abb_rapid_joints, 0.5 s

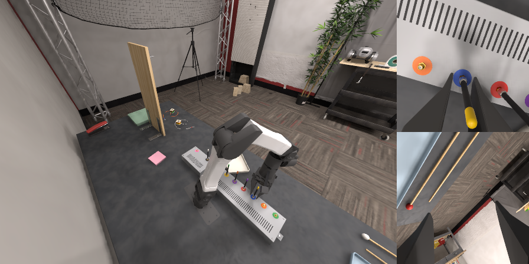R joints -9 -27 125 35 81 30, 363 -298 176, 74 4 -67, 37 81 46, 75. L joints 21 13 109 73 80 35, 251 166 64, -29 -7 -95, -26 97 1, 24. Camera -112 70 656, 44 63 -64, 82 -57 0
T_ROB_R: MoveAbsJ [-8.9,-27.2,125.0,35.1,81.1,30.2], vmax, fine, tool0;
T_ROB_R: g_MoveTo 75.0;
T_ROB_L: MoveAbsJ [21.5,13.0,108.6,72.7,80.0,35.4], vmax, fine, tool0;
T_ROB_L: g_MoveTo 23.9;

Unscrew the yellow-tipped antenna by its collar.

T_ROB_L: MoveAbsJ [35.0,19.4,100.6,78.3,89.6,4.8], vmax, fine, tool0;
